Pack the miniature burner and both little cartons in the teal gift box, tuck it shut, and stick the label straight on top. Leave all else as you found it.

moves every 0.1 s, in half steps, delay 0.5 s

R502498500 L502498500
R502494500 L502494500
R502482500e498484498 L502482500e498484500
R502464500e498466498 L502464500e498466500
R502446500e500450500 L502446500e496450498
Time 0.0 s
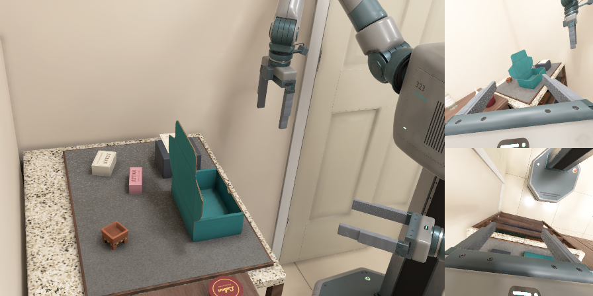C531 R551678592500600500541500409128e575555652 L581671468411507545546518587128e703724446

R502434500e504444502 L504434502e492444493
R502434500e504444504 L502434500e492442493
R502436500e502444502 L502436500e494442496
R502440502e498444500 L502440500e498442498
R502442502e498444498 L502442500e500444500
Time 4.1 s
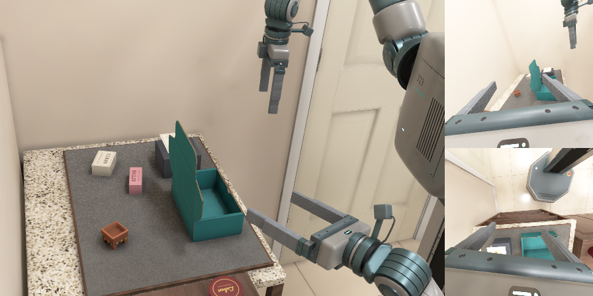C531 R543654570500600500511500401128e585532620 L534647443429507570570518569128e643700384

R498498506498500504500e507510515
R493496508496500506500e512518527
R489496511495500508500e515526537
R485496513493500510500e519532543
R481496515493502512500e524540550
R479496517491502513500e528548556
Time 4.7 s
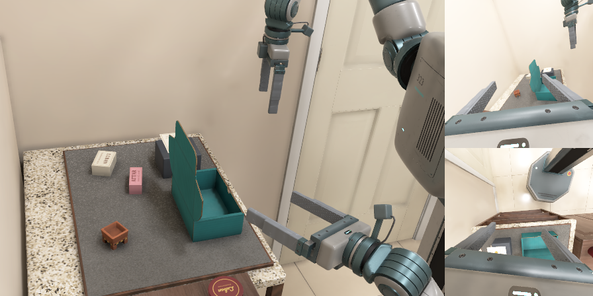C531 R543654570500600500511500401128e585532620 L534647443429507570570518569128e643700384

R475496518491502515500e532556562
R470496520491502517500e535564567
R468498522489502519500e537574567
R466500522489504519500e537584569
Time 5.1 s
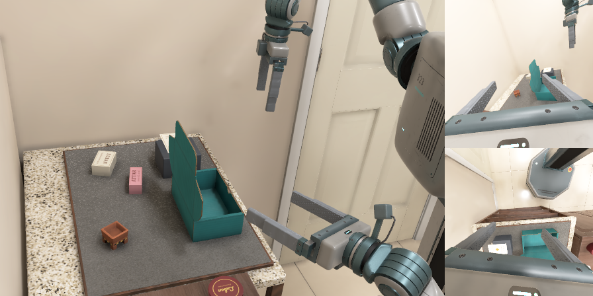C531 R541654572496600497511497401128e588535625 L534647443429507570570518569128e643700384

R465502519488504521500e537594569
R461502517486504523500e537604567
R457502515486504523500e535612565
R455502513486506525500e530618556
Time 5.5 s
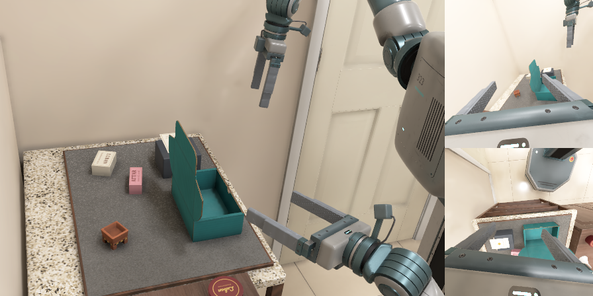C531 R537653575488599492511493401128e593543635 L534647443429507570570518569128e643700384

R455504511486506525500e526626550
R453504507486508525500e523630544
R452504505486508525500e518636535
R452504501484508525500e514636525
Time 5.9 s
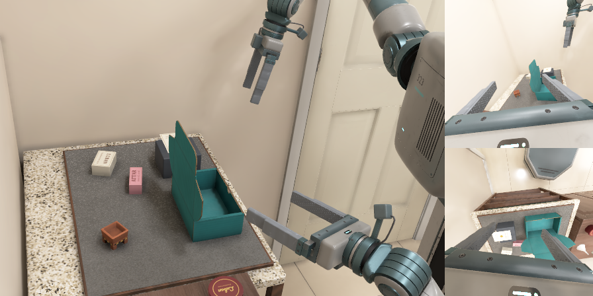C531 R531654578477596486510488401128e600558647 L534647443429507570570518569128e643700384

R450502496484508525500e509638519
R450502492484508525500e503636510 Le500500502
R453500489486508523500e498632502
R455500485486508521500e494628496
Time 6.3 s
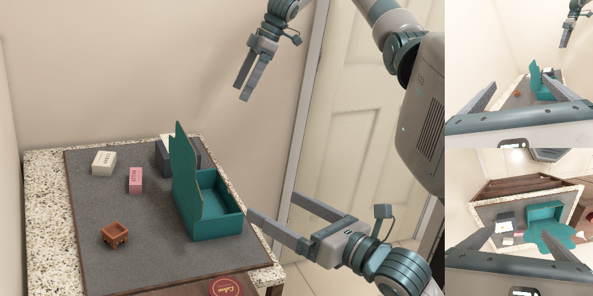C531 R524655580464591479509481402128e605578656 L534647443429507570570518569128e643700384

R455498483486508521500e489620487
R457496481487508519500e487616483
R459496479487508517500e483608479
R463496479489508515500e480600474
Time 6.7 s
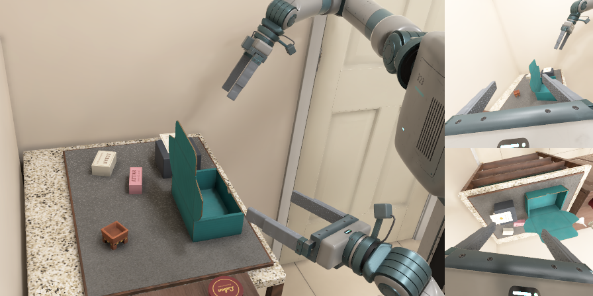C531 R514656580450582473507473404128e607601659 L534647443429507570570518569128e643700384

R467494480489508515500e482588473
R471492480491508513500e484578475
R475492480491506511500e482564475
R479492482493504510500e485556479
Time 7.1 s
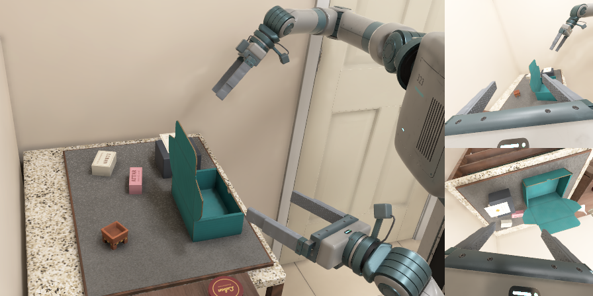C531 R506656578440574469507466406128e606620658 L534647443429507570570518569128e643700384

R485494487493504508500e487544481
R489496489e491532487
R494496494498502504500e493520489
hold
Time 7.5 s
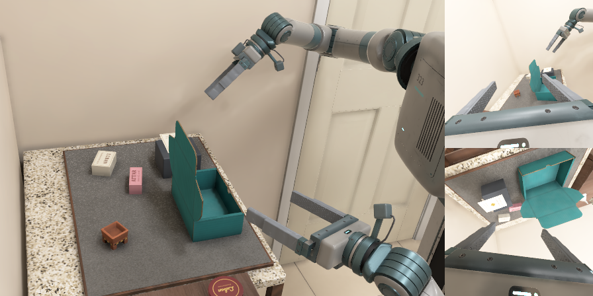C531 R501655575433567468505461408128e603635654 L534647443429507570570518569128e643700384

hold
R502498498
hold
hold
